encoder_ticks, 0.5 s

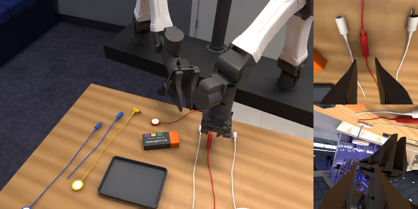R joints 48 17 139 -53 91 -12, 388 49 913, 66 71 -23, -75 63 -20, 30. L joints 24 21 108 38 98 40, 390 146 852, 26 3 -97, -28 96 -5, 30. Camera 939 257 1506, -62 -34 -71, -48 88 -1
2598,2245,3631,1442,3087,1916,30,2323,2284,3277,2484,3157,2500,30

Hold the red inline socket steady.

2598,2246,3631,1442,3087,1916,30,2316,2324,3284,2449,3148,2492,30
